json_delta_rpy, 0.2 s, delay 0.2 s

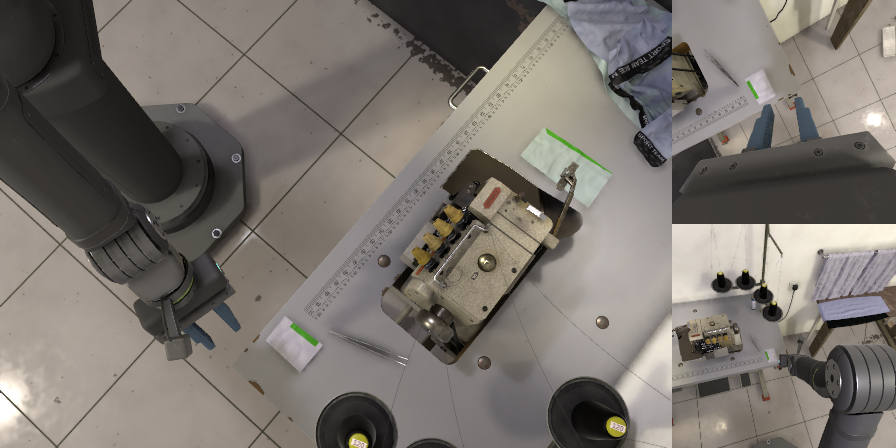R 484 215 801, 46 21 -87, 39 -92 -2, 31. Camera 544 364 1645, -20 5 -98, 22 97 0

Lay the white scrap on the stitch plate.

{"arm": {"position": {"x": 0.7, "y": 18.3, "z": -25.0}, "rotation": {"roll": 0.5, "pitch": -2.2, "yaw": 2.0}}}
